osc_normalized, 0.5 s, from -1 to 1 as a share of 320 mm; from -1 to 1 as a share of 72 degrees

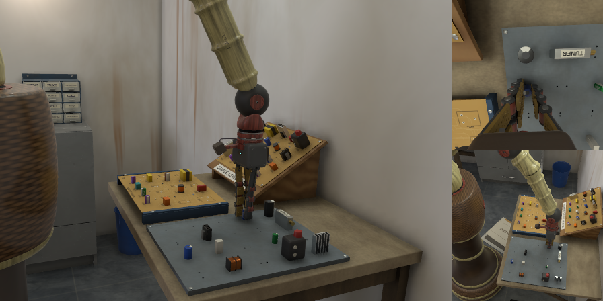R 570 -297 24, 0 0 -100, -30 -95 0, 13. Camera -152 -984 412, 67 71 -23, 73 -68 4

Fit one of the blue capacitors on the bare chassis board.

[-0.005, 0.099, 0.142, 0.000, 0.000, 0.000, 0.88]
